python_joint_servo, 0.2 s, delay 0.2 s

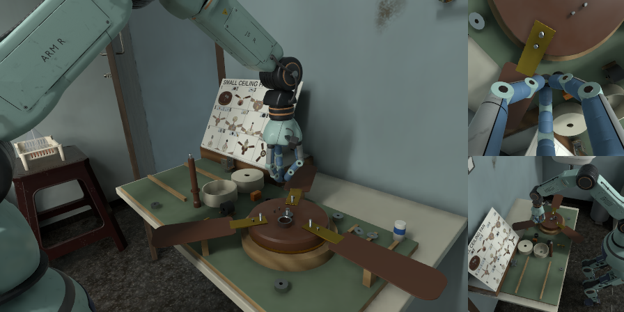R joints 17 35 86 4 50 -125, 516 -167 883, 0 0 -100, -26 97 0, 6, tips 0 -11 147, 11 6 147, -9 5 147. Torso joints 239. Base. Camera -80 -509 1198, 72 60 -35, 62 -78 -8
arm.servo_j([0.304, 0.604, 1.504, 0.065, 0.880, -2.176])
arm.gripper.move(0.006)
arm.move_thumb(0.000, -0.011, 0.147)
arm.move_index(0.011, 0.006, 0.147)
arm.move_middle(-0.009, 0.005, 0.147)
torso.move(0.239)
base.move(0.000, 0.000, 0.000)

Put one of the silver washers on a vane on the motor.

arm.servo_j([0.399, 0.579, 1.581, 0.088, 0.840, -2.435])
arm.gripper.move(0.000)
arm.move_thumb(0.000, -0.005, 0.144)
arm.move_index(0.003, 0.002, 0.143)
arm.move_middle(-0.001, 0.001, 0.142)
